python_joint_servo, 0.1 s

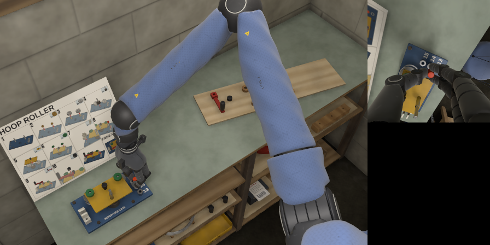R joints -22 119 1 121 -54 12 -14, 552 -571 82, 1 3 -100, -81 58 1, 2, tips 0 -13 177, 15 10 178, -15 13 178. Torso joints 562. Base. Camera 376 228 1407, 0 -62 -79, -100 2 -2
arm.servo_j([-0.390, 2.082, 0.014, 2.106, -0.951, 0.211, -0.238])
arm.gripper.move(0.002)
arm.move_thumb(0.000, -0.013, 0.177)
arm.move_index(0.015, 0.010, 0.178)
arm.move_middle(-0.015, 0.013, 0.178)
torso.move(0.562)
base.move(0.000, 0.000, 0.000)

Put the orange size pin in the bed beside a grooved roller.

arm.servo_j([-0.401, 2.078, 0.013, 2.105, -0.945, 0.201, -0.240])
arm.gripper.move(0.000)
arm.move_thumb(0.000, -0.008, 0.176)
arm.move_index(0.015, 0.009, 0.177)
arm.move_middle(-0.015, 0.008, 0.176)
